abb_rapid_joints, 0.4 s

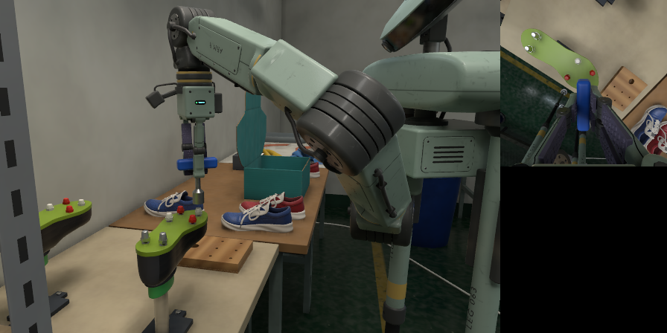R joints -60 121 56 105 49 109 -75, 580 -34 271, 0 0 -100, 23 -97 0, 16. Torso joints 576. Camera 568 680 420, -12 -97 -21, -99 12 0
MoveAbsJ [-60.5,120.9,56.0,105.2,48.7,109.2,-74.8], vmax, fine, tool0;
g_MoveTo 16.4;
Set_torso [576.1];

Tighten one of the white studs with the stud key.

MoveAbsJ [-61.5,121.1,57.1,106.7,48.7,107.2,-82.8], vmax, fine, tool0;
g_MoveTo 0.3;
